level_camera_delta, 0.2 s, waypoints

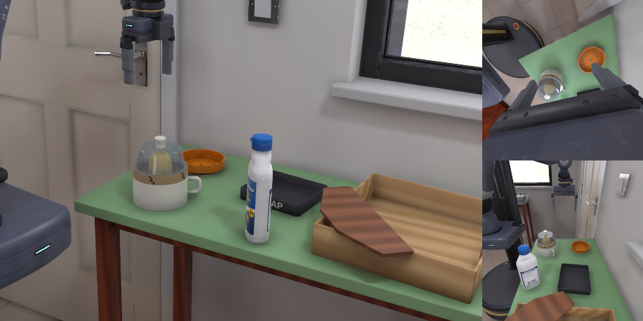R -181 330 1349, 0 100 0, 55 0 83, 110. Base. Camera 1277, 2 36 93, 100 -4 0

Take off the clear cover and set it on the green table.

R500500500500500500500 B535504508
